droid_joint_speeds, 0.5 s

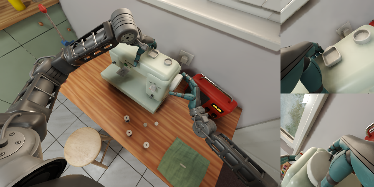R joints 64 37 -94 98 -82 -25 -128, 556 71 220, 1 100 1, 99 -1 17, 96, tips 15 -13 123, 21 105 124, 4 106 126, -12 106 122. L joints 54 54 -39 113 53 -90 40, 562 270 271, -1 0 -100, -100 1 1, 96, tips 15 34 109, 21 -122 114, 4 -119 118, -13 -119 114. Torso joints 463. Camera 211 39 688, 37 28 -89, 60 -80 0

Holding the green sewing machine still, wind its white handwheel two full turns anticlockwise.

[0.80, -0.01, -0.61, 0.20, 1.95, 0.36, -0.21, 0.00, 0.000, 0.000, 0.000, 0.000, 0.000, 0.000, 0.000, 0.000, 0.000, 0.000, 0.000, 0.000, 0.00, 0.00, 0.00, 0.00, 0.00, 0.00, 0.00, 0.00, 0.000, 0.000, 0.000, 0.000, 0.000, 0.000, 0.000, 0.000, 0.000, 0.000, 0.000, 0.000, 0.000]
